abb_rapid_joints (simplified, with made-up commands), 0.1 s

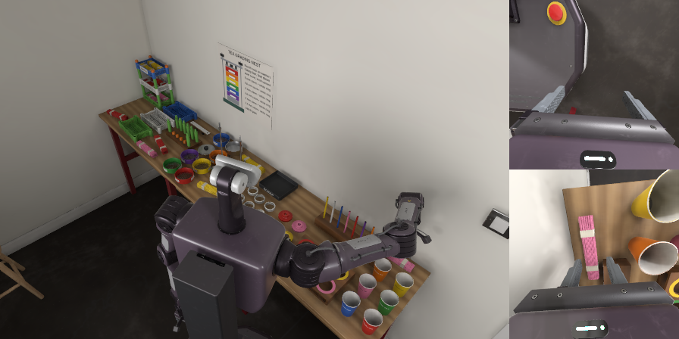R joints 93 52 -117 54 -68 15 26, 561 -502 884, 5 -2 -100, -93 36 -5, 46. L joints 8 20 -120 29 3 -8 117, 74 293 394, 0 0 -100, 0 100 0, 110. Torso joints 747. Base. Camera -498 -331 2101, 68 32 -66, 42 -91 0
T_ROB_R: MoveAbsJ [93.4,51.8,-117.3,53.5,-68.0,14.6,25.8], v10, fine, tool0;
T_ROB_R: g_MoveTo 46.2;
T_ROB_L: MoveAbsJ [7.9,20.3,-119.9,29.4,3.1,-8.0,117.5], v10, fine, tool0;
T_ROB_L: g_MoveTo 110.0;
Set_torso [746.6];
Set_base [0.0,0.0,0.0];

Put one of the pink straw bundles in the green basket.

T_ROB_R: MoveAbsJ [89.4,47.3,-117.8,46.3,-66.9,18.0,24.5], v300, fine, tool0;
T_ROB_R: g_MoveTo 62.2;
T_ROB_L: MoveAbsJ [7.9,20.3,-119.9,29.5,3.0,-8.0,117.5], v10, fine, tool0;
Set_base [-0.1,-0.1,0.0];
